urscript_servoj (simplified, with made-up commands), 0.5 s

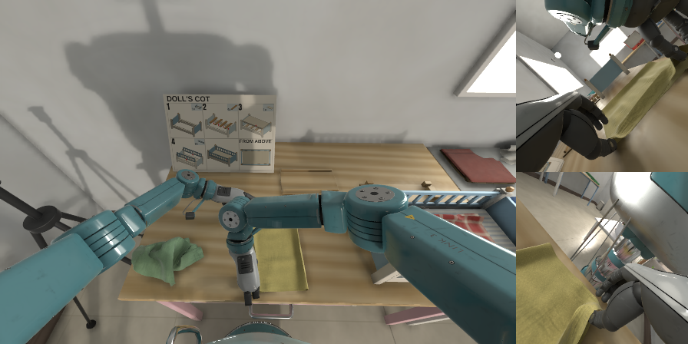R joints 63 -2 -102 71 98 -85 -114, 267 19 806, 0 0 -100, -99 -14 0, 29, tips 15 25 124, 21 69 126, 4 69 125. L joints 50 13 -59 37 122 -64 -107, 489 37 808, 0 -47 -88, 5 88 -47, 29, tips 15 -25 124, 21 -69 126, 4 -69 125. Torso joints 366. Base. Head 0 49. Camera 127 0 1419, 66 0 -75, 0 -100 0
right: servoj([1.1042, -0.0276, -1.7791, 1.2477, 1.7018, -1.4809, -1.9980])
right: rq_move(179)
right: set_thumb([0.015, 0.025, 0.124])
right: set_index([0.021, 0.069, 0.126])
right: set_middle([0.004, 0.069, 0.125])
left: servoj([0.8668, 0.2331, -1.0263, 0.6543, 2.1233, -1.1129, -1.8728])
left: rq_move(177)
left: set_thumb([0.015, -0.025, 0.124])
left: set_index([0.021, -0.069, 0.126])
left: set_middle([0.004, -0.069, 0.125])
set_torso([0.366])
set_base([0.000, 0.000, 0.0000])
set_head([-0.0007, 0.8487])

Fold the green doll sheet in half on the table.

right: servoj([1.0968, -0.0320, -1.7414, 1.2586, 1.6819, -1.5113, -1.9766])
right: set_thumb([0.015, 0.025, 0.125])
right: set_index([0.021, 0.068, 0.126])
left: servoj([0.8617, 0.2740, -1.0260, 0.7190, 2.1205, -1.1093, -1.8395])
left: rq_move(179)
left: set_thumb([0.016, -0.025, 0.125])
left: set_index([0.021, -0.069, 0.125])
